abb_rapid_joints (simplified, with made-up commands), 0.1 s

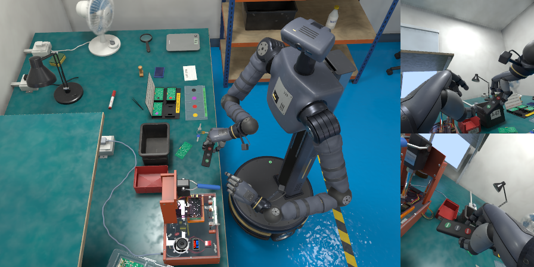R joints 31 3 -69 118 -32 -115 72, 444 18 220, 38 -5 -92, 87 -33 37, 20, tips 14 23 124, 14 69 125, 6 45 63, -10 43 56, -22 41 51. L joints -17 32 12 113 131 -53 -61, 415 202 264, 27 -89 -37, -55 18 -82, 27, tips 15 -18 125, 15 -76 125, 6 -44 74, -10 -41 66, -22 -40 60. Torso joints 738. Base. Camera 758 838 1542, -19 -56 -81, -95 32 0
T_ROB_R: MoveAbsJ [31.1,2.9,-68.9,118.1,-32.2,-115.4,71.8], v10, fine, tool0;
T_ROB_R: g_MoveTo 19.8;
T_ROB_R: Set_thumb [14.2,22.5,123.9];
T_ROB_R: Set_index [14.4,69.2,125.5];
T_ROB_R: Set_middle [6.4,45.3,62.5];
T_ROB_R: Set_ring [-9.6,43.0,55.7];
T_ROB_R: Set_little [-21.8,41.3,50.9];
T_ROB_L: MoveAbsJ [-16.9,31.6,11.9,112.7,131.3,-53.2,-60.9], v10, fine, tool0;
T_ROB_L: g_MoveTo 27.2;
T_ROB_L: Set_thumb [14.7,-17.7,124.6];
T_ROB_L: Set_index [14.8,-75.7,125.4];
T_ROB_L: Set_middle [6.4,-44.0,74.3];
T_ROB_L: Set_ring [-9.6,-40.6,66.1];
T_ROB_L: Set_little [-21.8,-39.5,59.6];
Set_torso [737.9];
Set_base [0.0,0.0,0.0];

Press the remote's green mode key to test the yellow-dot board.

T_ROB_R: MoveAbsJ [31.1,2.9,-68.8,118.0,-32.1,-115.3,71.8], v10, fine, tool0;
T_ROB_R: g_MoveTo 4.2;
T_ROB_R: Set_thumb [16.2,47.6,116.2];
T_ROB_R: Set_index [18.6,43.3,117.2];
T_ROB_R: Set_middle [6.5,44.9,62.8];
T_ROB_R: Set_ring [-9.8,42.4,55.8];
T_ROB_R: Set_little [-21.5,41.3,50.9];
T_ROB_L: MoveAbsJ [-15.4,31.5,3.4,117.7,121.9,-42.0,-55.0], v400, fine, tool0;
T_ROB_L: g_MoveTo 27.1;
T_ROB_L: Set_thumb [15.0,-17.2,124.5];
T_ROB_L: Set_index [15.5,-75.0,125.4];
T_ROB_L: Set_middle [6.3,-44.0,74.4];
T_ROB_L: Set_ring [-9.6,-40.6,66.2];
T_ROB_L: Set_little [-21.7,-39.5,59.6];
